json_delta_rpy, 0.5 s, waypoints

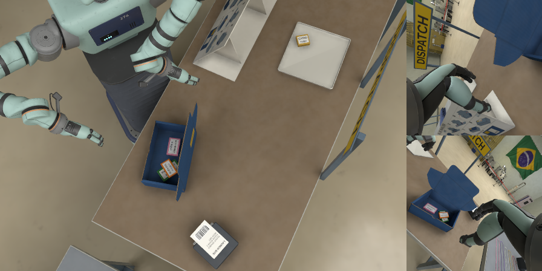R 427 -242 1114, 11 9 -99, 76 64 14, 50, tips 13 8 104, 17 70 105, 4 71 105. L 354 119 1043, -26 26 -93, -76 -65 3, 65, tips 13 -2 105, 17 -79 106, 4 -78 105. Base. Camera 988 -50 2422, -29 9 -95, 47 88 -6

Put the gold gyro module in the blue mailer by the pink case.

{"right": {"position": {"x": 0.9, "y": 1.1, "z": 0.0}, "rotation": {"roll": -0.2, "pitch": 0.0, "yaw": 0.0}, "grip": 0.62, "index": {"index_x": 0.0, "index_y": -0.2, "index_z": 0.0}, "middle": {"middle_x": 0.0, "middle_y": -0.2, "middle_z": 0.0}}, "left": {"position": {"x": -8.2, "y": 194.4, "z": 9.2}, "rotation": {"roll": 2.6, "pitch": 2.1, "yaw": 14.6}, "thumb": {"thumb_x": -1.0, "thumb_y": 1.0, "thumb_z": 0.0}, "index": {"index_x": 0.0, "index_y": 1.3, "index_z": -0.3}, "middle": {"middle_x": 0.0, "middle_y": 0.3, "middle_z": 0.0}}, "base": {"forward": 0.1, "left": 0.0, "turn_left": 0.0}}
